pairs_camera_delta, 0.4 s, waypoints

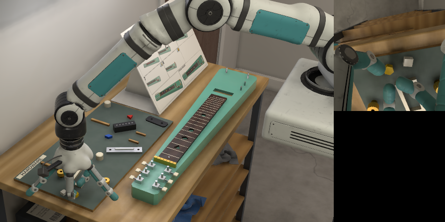R -244 208 1406, -4 84 54, 3 -54 84, 22, tips 0 -22 133, 111 -36 131, 10 14 133, -10 14 133, -109 -35 132. Base. Camera 976, 4 -84 -54

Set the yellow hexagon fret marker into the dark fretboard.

position x=+0 y=+3 z=+1 rotation rx=+0.1 ry=-1.6 rz=-1.2 grip=-3 thumb thumb_x=+0 thumb_y=+5 thumb_z=+0 index index_x=+3 index_y=-1 index_z=-3 middle middle_x=+0 middle_y=+1 middle_z=+0 ring ring_x=+0 ring_y=+1 ring_z=+0 little little_x=-4 little_y=-2 little_z=-4
